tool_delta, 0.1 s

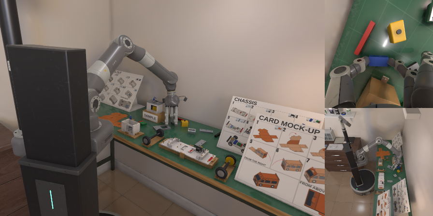R 114 515 1273, 17 98 -5, -19 -1 -98, 48, tips 0 -38 175, 30 116 164, 0 33 177, -30 118 163. Base. Camera 539, 2 33 95, 100 -7 0

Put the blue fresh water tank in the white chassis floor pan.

R501500497500500500485t500510498i500492505m500485497r500492506 B500500500
